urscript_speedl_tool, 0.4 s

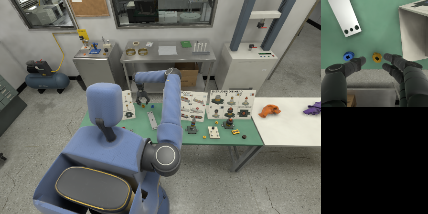R -224 1162 1106, 0 100 -1, -99 0 10, 45, tips 0 -35 177, 15 33 178, -15 33 178. Base. Camera 2012, -3 74 67, 100 3 0

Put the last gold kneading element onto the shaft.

speedl(in_tool([-0.010, 0.013, 0.030, 0.01, -0.01, -0.02]), a=5)
rq_move(179)
set_thumb([0.000, 0.000, 0.000])
set_index([0.000, 0.000, 0.000])
set_middle([0.000, 0.000, 0.000])
set_base([0.000, 0.000, 0.000])
